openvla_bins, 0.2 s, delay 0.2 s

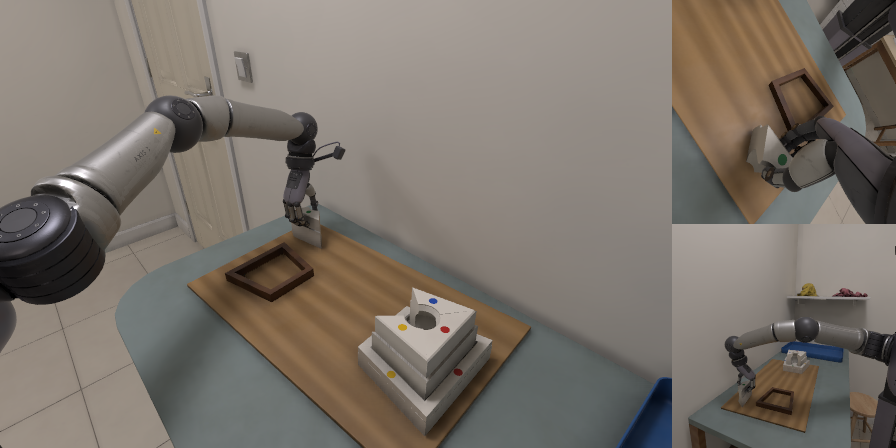R -62 -20 938, 29 66 69, -50 72 -48, 30, tips 13 18 105, 18 60 105, 4 60 105, -10 58 103. Base. Camera 531, -5 -86 -50

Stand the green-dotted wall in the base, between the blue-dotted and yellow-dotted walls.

128 122 125 128 128 128 39 128 129 128 128 126 128 128 126 128 128 125 127 128 128 128
